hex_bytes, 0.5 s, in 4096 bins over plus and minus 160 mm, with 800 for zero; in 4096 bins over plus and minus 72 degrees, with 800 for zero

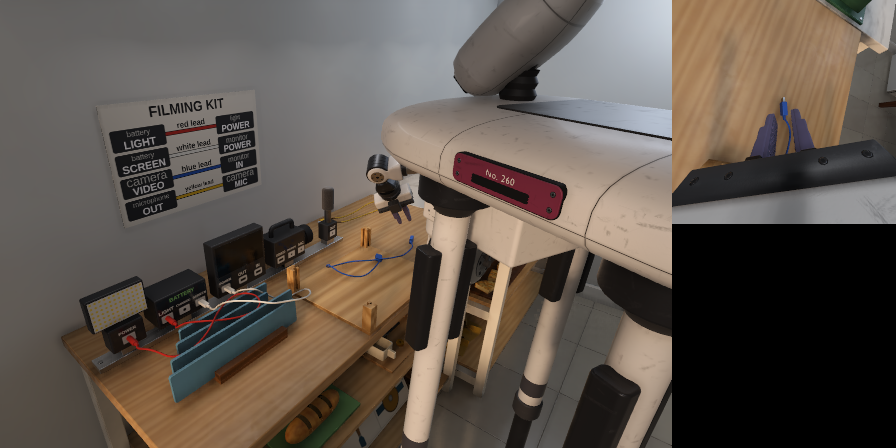R 222 512 1168, 44 83 34, 90 -41 -17, 21. Base. Camera 606, 0 42 91, 100 -1 0

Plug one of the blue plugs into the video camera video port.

7CD7D99CA7D77EE81BCF8800800800
